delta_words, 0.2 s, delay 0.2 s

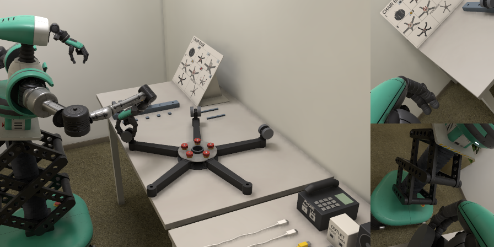R -277 879 1603, 1 100 1, -95 1 31, 37, tips 14 21 123, 22 76 125, 7 70 124, -10 43 56, -22 42 51. L -629 771 2287, 0 100 1, -99 0 -12, 38, tips 15 -20 124, 24 -74 126, 6 -73 126, -10 -40 66, -22 -39 60. Base. Camera 954, -1 46 89, 100 3 0

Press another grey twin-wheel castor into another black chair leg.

R up 5 away 1 tipaway 0 close 15t506543482i499474493m499482493r500500500l501499501 L right 2 tipaway 0 close 1t501501500i500500500r500500500l500500500
